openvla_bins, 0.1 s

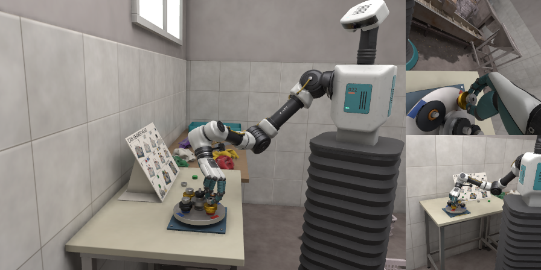R 30 220 1069, -18 98 8, 62 18 -76, 22, tips 14 28 124, 24 65 126, 6 67 126, -10 43 56, -22 42 51. Base. Camera 1379, 2 -98 -20

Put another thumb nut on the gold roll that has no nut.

128 129 128 128 166 136 20 128 128 128 128 128 128 128 128 128 128 128 128 128 128 128 128 128 128
